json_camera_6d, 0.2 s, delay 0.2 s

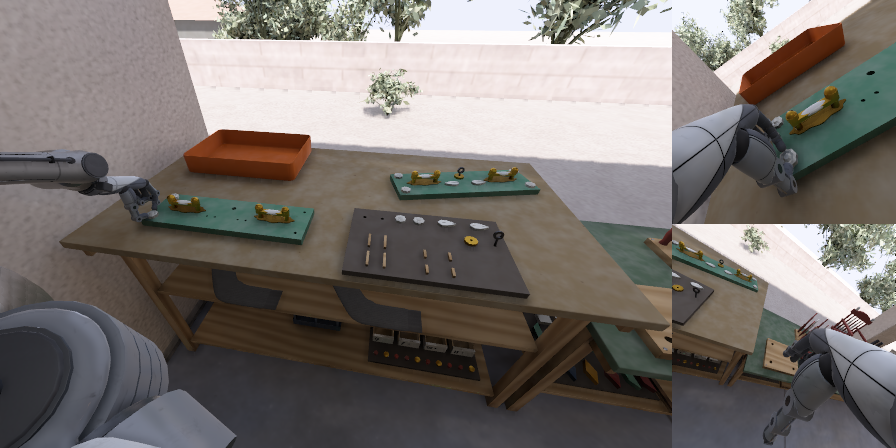R 614 125 207, 0 78 62, 49 -54 68, 104, tips 9 -10 133, 25 112 135, 7 113 135, -11 113 131. L -528 -32 761, 9 74 66, -16 67 -73, 10, tips 17 -32 123, 18 -68 124, 7 -47 73, -11 -45 65. Base. Head 29 39. Camera 482, 0 -78 -63
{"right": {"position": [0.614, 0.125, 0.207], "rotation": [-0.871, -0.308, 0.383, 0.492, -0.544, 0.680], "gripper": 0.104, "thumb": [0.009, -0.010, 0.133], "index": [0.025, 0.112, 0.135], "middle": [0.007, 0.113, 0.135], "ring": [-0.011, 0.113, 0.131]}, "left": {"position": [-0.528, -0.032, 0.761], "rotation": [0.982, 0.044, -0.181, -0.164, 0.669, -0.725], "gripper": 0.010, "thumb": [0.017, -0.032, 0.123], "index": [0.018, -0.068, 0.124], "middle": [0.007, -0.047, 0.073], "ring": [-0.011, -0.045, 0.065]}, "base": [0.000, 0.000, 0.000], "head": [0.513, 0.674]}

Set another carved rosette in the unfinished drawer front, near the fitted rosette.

{"right": {"position": [0.614, 0.125, 0.207], "rotation": [-0.871, -0.309, 0.383, 0.492, -0.544, 0.680], "gripper": 0.104, "thumb": [0.009, -0.010, 0.133], "index": [0.025, 0.112, 0.135], "middle": [0.007, 0.113, 0.135], "ring": [-0.011, 0.113, 0.131]}, "left": {"position": [-0.528, -0.031, 0.761], "rotation": [0.982, 0.045, -0.181, -0.164, 0.667, -0.726], "gripper": 0.011, "thumb": [0.017, -0.031, 0.122], "index": [0.018, -0.069, 0.124], "middle": [0.007, -0.047, 0.073], "ring": [-0.011, -0.045, 0.065]}, "base": [0.000, 0.000, 0.000], "head": [0.511, 0.675]}
